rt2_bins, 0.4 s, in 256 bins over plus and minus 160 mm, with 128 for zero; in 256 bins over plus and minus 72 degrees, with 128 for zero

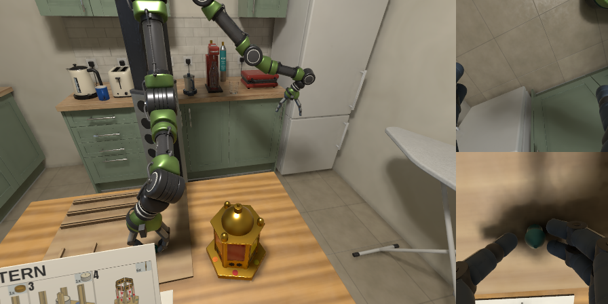R 269 -663 895, 0 0 -100, 86 51 0, 29, tips 0 -23 146, 12 23 147, -12 22 147. L 568 399 953, 0 0 -100, -100 0 0, 126, tips 0 75 145, 12 -74 147, -12 -74 147. Base. Camera 601 -964 1484, -26 80 -54, 95 31 1

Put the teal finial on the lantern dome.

0 128 128 126 128 128 128 209 128 132 128 128 125 128 128 123 128 128 128 128 128 128 128 0 128 128 128 128 128 128 128 128 128 128 128 128
